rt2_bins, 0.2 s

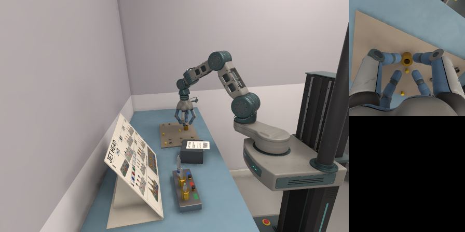R 417 -434 66, 0 0 -100, 32 95 0, 42, tips 0 -30 157, 31 0 157, 0 30 157, -31 0 157. Base. Camera 521 764 568, -2 -94 -35, -100 5 -6

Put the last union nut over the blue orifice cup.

0 128 128 117 128 128 128 187 128 128 128 128 128 128 128 128 128 128 128 128 128 128 128
